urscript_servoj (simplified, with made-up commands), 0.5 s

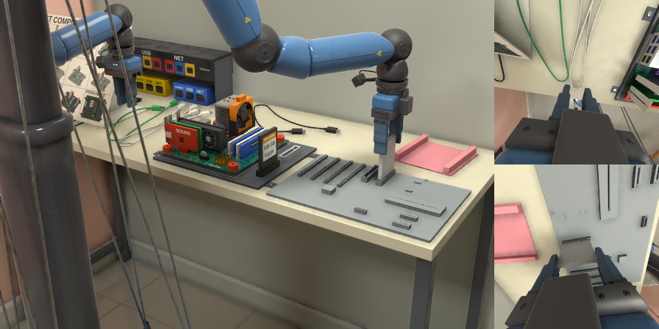R joints 33 19 71 0 -90 56, 474 -477 921, 0 -1 -100, -100 -1 0, 69. L joints 2 -14 112 0 -98 -2, 349 225 934, 0 0 -100, 0 -100 0, 26. Torso joints 845. Base. Camera -798 -1001 1489, 74 53 -42, 58 -82 -3
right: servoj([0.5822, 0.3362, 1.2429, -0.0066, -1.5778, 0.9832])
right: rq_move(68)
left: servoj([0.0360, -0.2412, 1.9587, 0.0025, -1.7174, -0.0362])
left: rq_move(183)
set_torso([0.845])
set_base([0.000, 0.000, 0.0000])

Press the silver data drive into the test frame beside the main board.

right: servoj([0.5722, 0.3193, 1.3564, -0.0069, -1.6729, 0.9316])
right: rq_move(95)
left: servoj([0.0373, -0.2418, 1.9592, 0.0029, -1.7171, -0.0374])
set_base([0.000, 0.000, -0.0005])
